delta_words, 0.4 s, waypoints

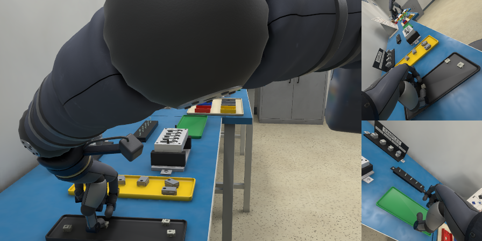R 43 221 1150, 0 100 0, -99 0 13, 22, tips 17 21 107, 17 72 108, 6 44 74, -10 41 66, -21 39 60. L -132 322 549, 0 100 0, -19 0 -98, 10, tips 18 -29 106, 18 -65 108, 6 -43 74, -10 -41 66, -21 -39 60. Base. Camera 331, 0 26 97, 100 1 0

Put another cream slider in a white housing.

R right 0 open 1t500500499i500500500m500500500r500499500l501500499 L right 1 down 3 close 9t500495500i501509500m500500499r500500500l500500500 B500500500
